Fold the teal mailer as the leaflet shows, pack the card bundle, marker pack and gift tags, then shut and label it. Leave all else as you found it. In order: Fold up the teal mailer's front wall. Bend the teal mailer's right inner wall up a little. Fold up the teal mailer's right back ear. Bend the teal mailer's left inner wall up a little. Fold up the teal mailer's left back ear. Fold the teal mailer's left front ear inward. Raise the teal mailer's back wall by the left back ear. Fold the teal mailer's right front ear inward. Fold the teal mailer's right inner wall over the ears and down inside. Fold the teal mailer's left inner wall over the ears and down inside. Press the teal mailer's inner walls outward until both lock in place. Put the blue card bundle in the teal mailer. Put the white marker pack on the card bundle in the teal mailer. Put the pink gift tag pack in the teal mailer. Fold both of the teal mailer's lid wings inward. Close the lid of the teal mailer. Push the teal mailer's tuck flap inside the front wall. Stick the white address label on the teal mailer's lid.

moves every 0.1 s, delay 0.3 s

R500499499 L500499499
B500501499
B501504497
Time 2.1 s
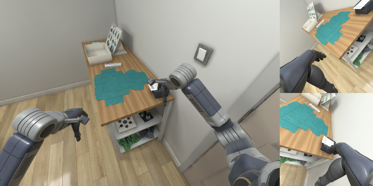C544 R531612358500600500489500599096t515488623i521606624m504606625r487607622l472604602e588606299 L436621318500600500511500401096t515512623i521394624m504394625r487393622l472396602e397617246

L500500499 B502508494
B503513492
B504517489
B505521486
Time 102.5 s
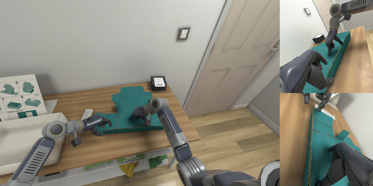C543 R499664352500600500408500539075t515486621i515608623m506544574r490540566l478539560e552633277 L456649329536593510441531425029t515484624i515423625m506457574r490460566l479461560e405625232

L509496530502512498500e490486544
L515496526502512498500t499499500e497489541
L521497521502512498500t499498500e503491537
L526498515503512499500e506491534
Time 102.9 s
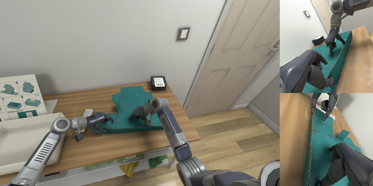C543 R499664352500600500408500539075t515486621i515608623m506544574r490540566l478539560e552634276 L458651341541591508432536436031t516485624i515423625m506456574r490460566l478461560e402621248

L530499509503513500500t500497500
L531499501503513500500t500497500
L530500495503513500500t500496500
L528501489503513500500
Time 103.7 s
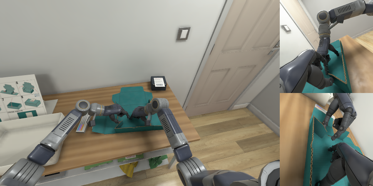C544 R499664352500600500408500539075t515486621i515608623m506544574r490540566l478539560e552634276 L480651345543590498414540468028t514483625i515423625m506456574r490460566l478461560e407617270

L503501495
Lt501500499
hold
Lt501501500
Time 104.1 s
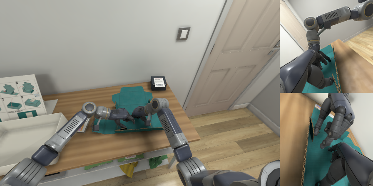C544 R499665352500600500408500539075t515486621i515608623m506544574r490540566l478539560e552634276 L486652338543590496412540477027t514482624i515423625m506456574r490460566l479461560e408618269

Lt501501501
hold
Lt501502501
hold
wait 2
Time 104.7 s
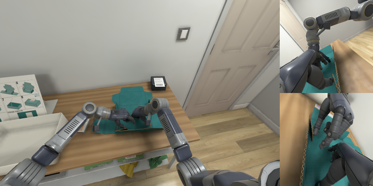C544 R499665352500600500408500539075t515486621i515608623m506544574r490540566l478539560e552634276 L486652338543590495412541476028t515483624i515423625m506456574r490460566l479461560e408618268

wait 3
L500500500
hold
Rt500507502
hold
hold
Ri501503498
hold
hold
Rt500507501
Rt500506501 L499498501500501501500t501497500i500503500
L491486508502501505500t500495500i500505500
L482473517504501509500t500495500i500505500
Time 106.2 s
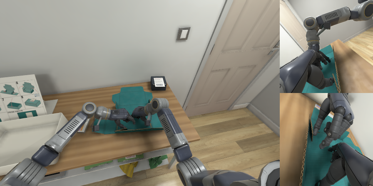C544 R499664352500600500408500539075t515486622i515607623m506544574r490540566l478539560e552634276 L486652338543590495412541476029t515484625i515423625m506456574r490460566l479461560e408618268

L478473525504501511500t500495500i500505500
L478482532504501512500t500495500i500505500
L480491538504501512500t500497499i500503499e502469532
L482497542504501512500t500487497i501513497m500500498r500500498l500500498e508469533
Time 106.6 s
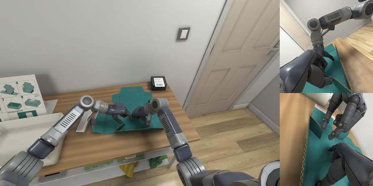C543 R499665352500600500408500539075t515486621i515608623m506544574r490540566l478539560e552634276 L479643345532595499407531480022t515479625i515428625m506456574r490460566l479461560e404610275

L482500543505501512500t500496499i500504499m500500499r500500499l501500500
L482502543505501511500t501489498i501511498m500500498r500500498l501500498
L483505541505501511500t500505502i499494502m500500501r500500501l500500501
L485510538504501512500l500500501
